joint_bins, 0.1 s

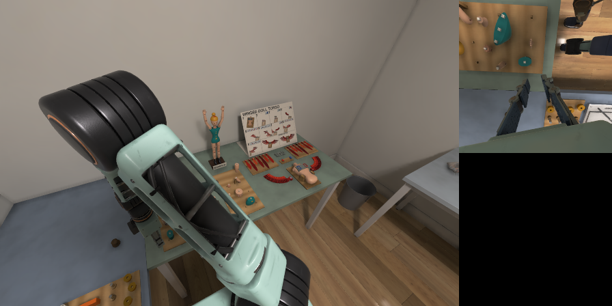R joints -40 36 -8 119 12 25 94, 379 234 85, 0 1 -100, -95 -31 0, 32. Torso joints 360. Base. Camera -3 100 766, 70 -32 -64, -41 -91 0

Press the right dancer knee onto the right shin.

130 130 125 124 131 131 131 59 128 128 128 128
